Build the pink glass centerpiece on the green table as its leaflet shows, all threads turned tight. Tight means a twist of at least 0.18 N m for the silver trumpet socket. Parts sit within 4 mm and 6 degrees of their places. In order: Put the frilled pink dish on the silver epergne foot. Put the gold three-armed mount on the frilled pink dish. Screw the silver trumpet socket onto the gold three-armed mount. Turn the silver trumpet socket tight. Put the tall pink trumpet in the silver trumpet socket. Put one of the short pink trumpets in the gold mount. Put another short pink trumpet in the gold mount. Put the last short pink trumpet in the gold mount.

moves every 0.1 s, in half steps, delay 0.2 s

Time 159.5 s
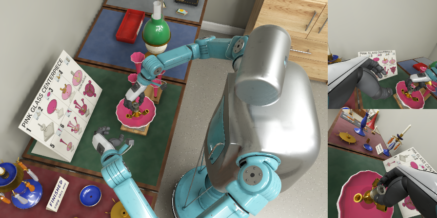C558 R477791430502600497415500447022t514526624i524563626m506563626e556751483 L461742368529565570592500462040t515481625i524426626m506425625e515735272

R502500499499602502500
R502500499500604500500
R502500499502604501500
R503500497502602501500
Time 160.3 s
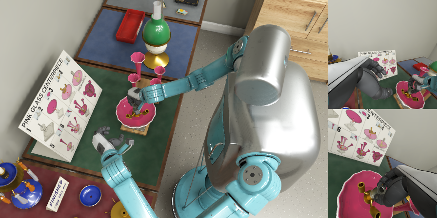C558 R477791430497600498442500582022t515526624i524563626m506563626e550768451 L461742368529565570592500462040t515481625i524426626m506425625e515735272

hold
R501498496
R500500500
hold
R501500498
hold
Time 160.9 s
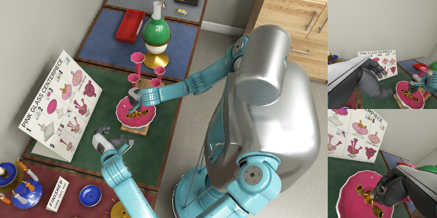C558 R477791430497600499453500589022t515527624i524563626m506563626e548768446 L461742368529565570592500462040t515481625i524426626m506425625e515735272

hold
R500500500
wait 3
R501500496500492500500t500506499i499496499m500496499
R502498494500478500500t500501500i500499500m500499500
R501498496500446500500t500499500i500501500m500501500
R501500498500414500500t500498500i500501500
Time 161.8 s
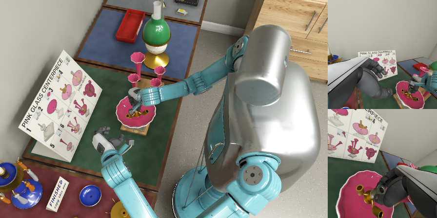C558 R477791430497600499453500588022t515526624i524563626m506563625e548768446 L461742368529565570592500462040t515481625i524426626m506425625e515735272

R501500498500398500500t500497500i500502500m500501500e538480600
R501500498500396500500t500497500i500502500m500502500
R501500498500396500500t500499500m500501499
R500500500498396499500t500501500m500501499
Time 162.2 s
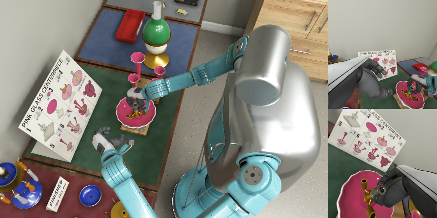C558 R477791430498600498418499558025t515525624i524565626m506565626e555767461 L462742368529565570592500462040t515481625i524426626m506425625e515735272

R499498502498396499500t500502500
R498498501498396499500
R498500501498396499500
R497500503498396499500
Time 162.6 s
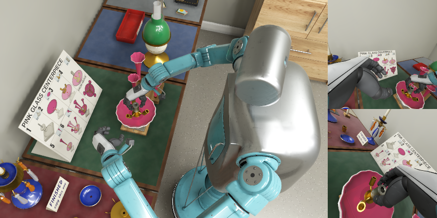C558 R477791429501600498403500475028t515524624i524567626m506567626e558757479 L462742368529565570592500462040t515481625i524426626m506425625e515735272

R497500503498398499500i500503499m500502500
R498498501498396499500
R499498498500394500500
R499498498500394500500i500501500
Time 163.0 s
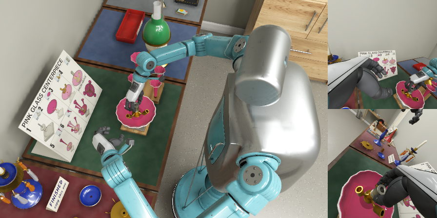C558 R477791430503600499447500416027t515525624i524567626m506567625e550747484 L462742368529565570592500462040t515481625i524426626m506425625e515735272

R501500498500396500500
R501500498500400500500t500499500i500498500m501497500
R501498498500416500500i500495500m501495500
R500498500502442501500
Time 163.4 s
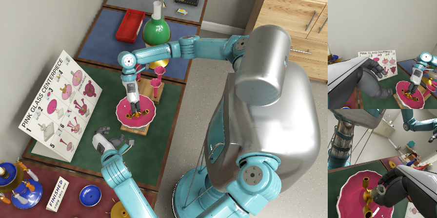C558 R477791430503600500520499402030t515525624i524569625m506569625e534743474 L461742368529565570592500462040t515481625i524426626m506425625e515735272

R500500500502488501500i500495500m500495500
R500502500502530499500i500495500m500495500
R499502502500568500500i500495500m500495500
R499502502500590500500t500502500i499500500m500499499
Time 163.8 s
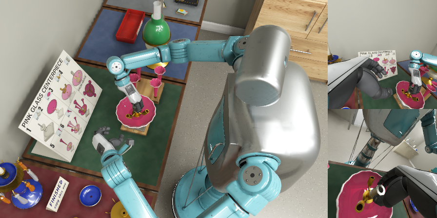C558 R477791429502600501557500418026t515524624i524565625m507564625e525739466 L461742368529565570592500462040t515481625i524426626m506425625e515735272

R501500502500600500500t500506499i499499499m500498498
R499500504500602500500t501510498i499497498m499496497
R499500502499602502500t501510498i499495499m499494498
R499500502499602502500t501510498i499495499m499493498
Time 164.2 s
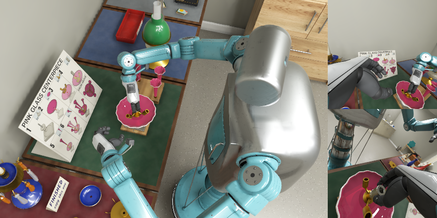C558 R477791429503600500502500400025t515524624i524563626m507563626e538745476 L462742368529565570592500462040t515481625i524426626m506425625e515735272

R501500502499602502500
R502500501499602502500i499495498
R502500501499602502500
R502500501498602499500
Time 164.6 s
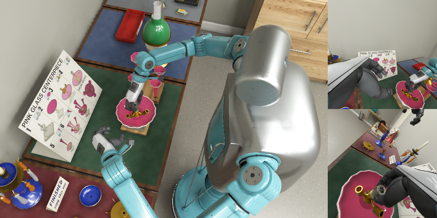C558 R477791430503600499442501419023t515526624i524563625m506563626e552748484 L462742368529565570592500462040t515481625i524426626m506425625e515735272

R502500501500604500500
R502500501500604500500
R502500499501602502500
R502500499502602501500
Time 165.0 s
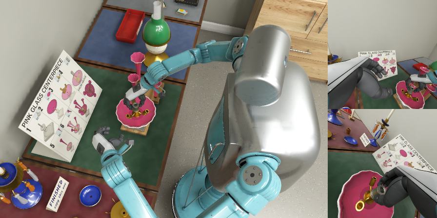C558 R477791430501600497401500488022t514526624i524563625m506564626e557757479 L461742368529565570592500462040t515481625i524426626m506425625e515735272

R502500499500604500500
R502500499500600500500
R503498497502582501500
R503498497502558499500t501506499i500496499m500494498
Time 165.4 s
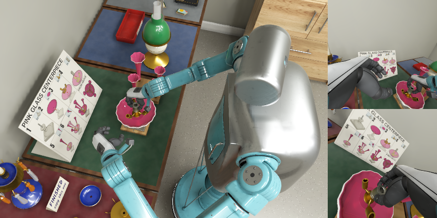C558 R477792430498600497419500559022t514526624i524563625m506564626e553766460 L461742368529565570592500462040t515481625i524426626m506425625e515735272

R503500497500524500500t500502500i500499500m500498500
R503500497500490500500t500499500i500501500m500501500
R503500497500448500500t500499500
R501500498500414500500t500498500i500501500m500502500
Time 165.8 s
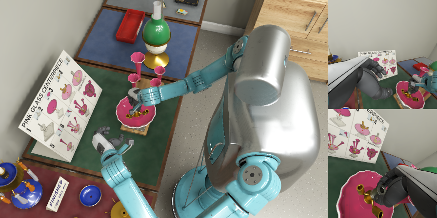C558 R477791430497600499451500587023t514526624i524563625m506564626e548768448 L461742368529565570592500462040t515481625i524426626m506425625e515735272

R500500500500398500500i500501500
R500500500500396500500t500499500e533466601
R501500498500396500500t500501500m500500499
R500498500498396499500
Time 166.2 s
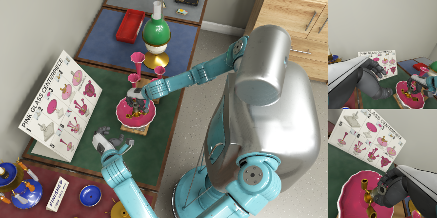C558 R477792430498600498413500550027t514524624i524566625m506567627e554766462 L462742368529565570592500462040t515481625i524426626m506425625e515735272

R499498502498396499500
R499500502498396499500
R498500501498396499500m500499500
R498500501498396499500
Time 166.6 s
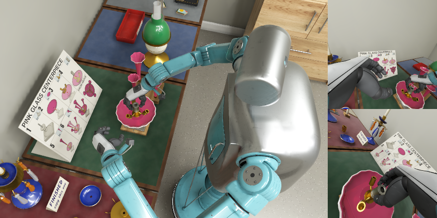C558 R477792429501600498403500475027t514525624i524566625m506567626e558756480 L462742368529565570592500462040t515481625i524426626m506425625e515735272

R498498501498396499500
R498498499498396499500
R499498498498396499500
R499500498500394500500i500501500m500501500
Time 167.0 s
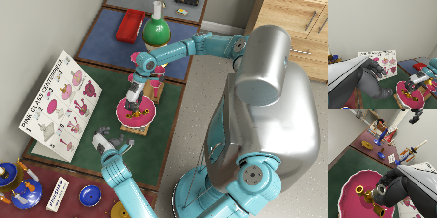C558 R477792430503600499447500415026t514525624i524566625m506567626e550746484 L462742368529565570592500462040t515481625i524426626m506425625e515735272

R499500498500394500500
R501498498500398500500t501500500i500497500m500496499
R501498498500416500500i500495500m500494499
R501500498500440500500i500495500
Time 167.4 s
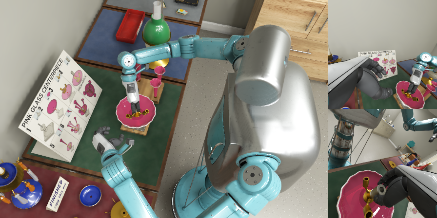C558 R477792430503600500520499402027t514525624i524567625m506567626e533742474 L461742368529565570592500462040t515481625i524426626m506425625e515735272

R500500500502468501500i500499500m500498500
R501500502502488501500t500505499i499498499
Rt500509498i499496498m500499499
Rt500512497i499494498m500497498
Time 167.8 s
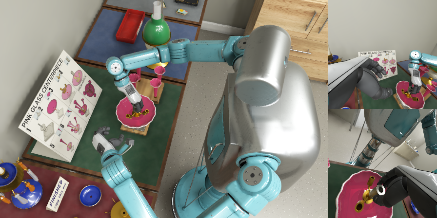C558 R477791429503600501561499420024t515524624i524564626m506562625e524738464 L461742368529565570592500462040t515481625i524426626m506425625e515735272

R500500500500504500500t501510498
R500500500500520500500m500496499
R500500500500542500500m500496499
R500500500502570501500t501510498
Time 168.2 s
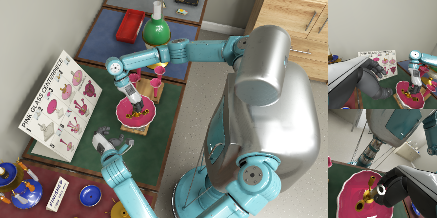C558 R477791430503600501562499421022t515526624i524564625m506563625e524738464 L461742368529565570592500462040t515481625i524426626m506425625e515735272

R499500502500590500500
R499500502500600500500
R502502501500602500500
R502502501499602502500
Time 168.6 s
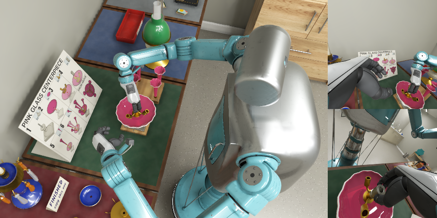C558 R477791430503600501520500402022t514526624i524563625m506562625e534743473 L461742368529565570592500462040t515481625i524426626m506425625e515735272

R502502501498600501500
R502502501498600499500t503510498
R502502499500600500500
R502502499500602500500
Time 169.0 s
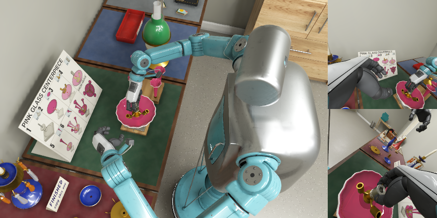C558 R477791430503600499456500410022t514526624i524563625m506563625e549747484 L461742368529565570592500462040t515481625i524426626m506425625e515735272

R502502499499602502500
R502502499500602500500
R503500497500602500500t504509498m500495498
R501502496500602500500
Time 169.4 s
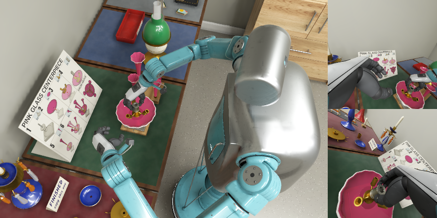C558 R477791430501600497404500471022t514527624i524563625m506563625e557753482 L461742368529565570592500462040t515481625i524426626m506425625e515735272

R501502496502602501500
R501500496502602499500
R502500494502598499500
R502500494502580501500
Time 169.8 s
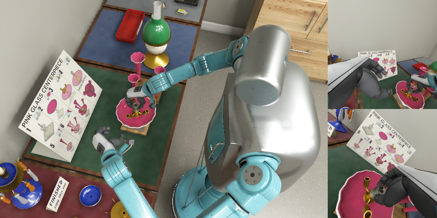C558 R477792430498600496406500535022t514527624i524564625m506563625e555764466 L462742368529565570592500462040t515481625i524426626m506425625e515735272

R502500494500558500500t503507499i499496499m500496499
R499500496501524498500t501502500i500498500m500499500
R499500496501490498500t500499500i500501500m500501500
R499500496501448498500t500498500
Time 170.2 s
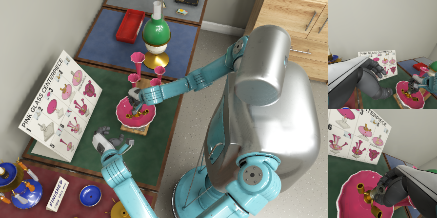C558 R477792430496600498445499584022t515527624i524564625m506563625e548768449 L461742368529565570592500462040t515481625i524426626m506425625e515735272

R499502496500412500500t500498500i500502500m500502500
R501502498500396500500t500498500
R502500501500396500500m500500499
R500500500500396500500t500501500
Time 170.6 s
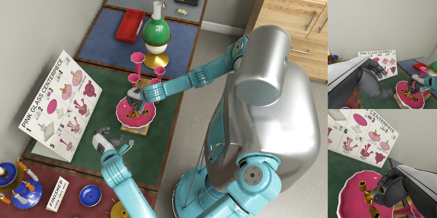C558 R477792430498600498424500565026t515525624i524565625m506566626e552767457 L461742368529565570592500462040t515481625i524426626m506425625e515735272

R500500500500396500500
R500500500500396500500
R500500500498396499500
R498500501498396499500
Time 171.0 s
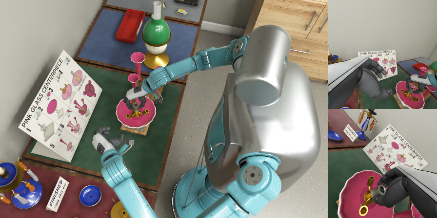C558 R477792429500600498400500495027t515525624i524566626m506567625e558759476 L461742368529565570592500462040t515481625i524426626m506425625e515735272

R497500503498396499500
R498500501499396498500m500499500
R498498499500396500500
R499498498500394500500
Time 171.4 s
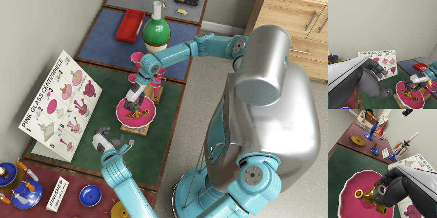C558 R477792430502600498432500427026t515525624i524566626m506567625e553748485 L462742368529565570592500462040t515481625i524426626m506425625e515735272

R501500498500394500500
R501500498498394499500
R501500498500398500500i499496500m500498500
R501498498500416500500i499494500m500496500
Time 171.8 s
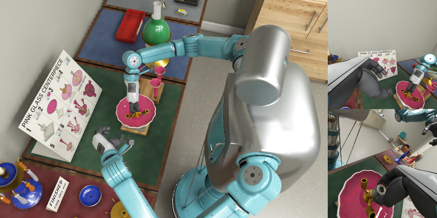C558 R477792430503600500501500400026t515525624i524566626m506566625e538743477 L462742368529565570592500462040t515481625i524426626m506425625e515735272

R501498498502442499500
R500500500502488499500i500499499m501496500
R499500502502532501500t500502500i500497499m501500500
R499502502502568501500t500506499i500495498m500499499
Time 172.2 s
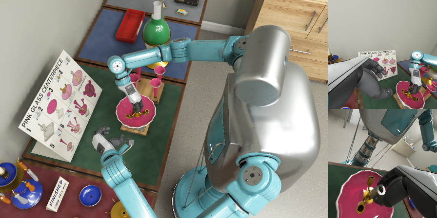C558 R477791429503600501558499418024t515524624i524564626m506563625e525739466 L461742368529565570592500462040t515481625i524426626m506425625e515735272

R499502502500590500500t501510498i499493498m499497498
R499502502500600500500t502511498i499493498m499495498
R501500502500602500500
R501500502500602500500t503510498
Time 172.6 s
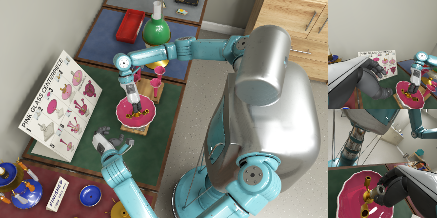C558 R477792429503600501520500402023t514525624i524563625m506563625e534743473 L462742368529565570592500462040t515481625i524426626m506425625e515735272

R502500501499602502500
R502502501499602502500
R502502501498602501500
R502500499498602501500
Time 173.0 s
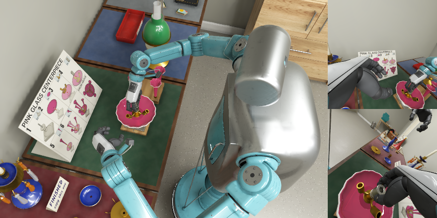C558 R477792430503600499449501414022t514526624i525563625m506563625e549747484 L461742368529565570592500462040t515481625i524426626m506425625e515735272

R502500499500602500500
R502500499500602500500
R503500497499604502500
R503500497499604502500
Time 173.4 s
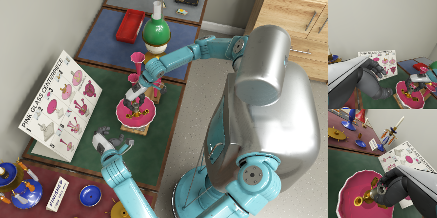C558 R477792430501600497408500462022t514526624i525563625m506563625e557753482 L461742368529565570592500462040t515481625i524426626m506425625e515735272

R503500497500604500500
R503500497500602500500t506509498i498493498m500494497
R501500496502600501500
R502500499502582501500e464510421
